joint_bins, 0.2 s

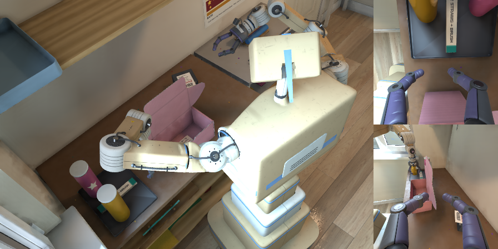R joints 79 38 -46 88 -67 27 152, 469 -88 369, 9 93 -36, 100 -8 4, 28, tips 0 -23 146, 0 22 146. L joints 129 59 -141 122 -75 0 -23, 305 449 120, 0 18 -98, 98 19 3, 50, tips 0 34 146, 0 -33 147. Torso joints 466. Base. Camera -414 550 1259, 56 -27 -79, -56 -82 -12

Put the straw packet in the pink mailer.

128 128 128 128 128 128 128 56 128 128 128 128 128 128 118 147 132 87 126 127 75 102 128 128 128 128 128 128 128 128 128 128
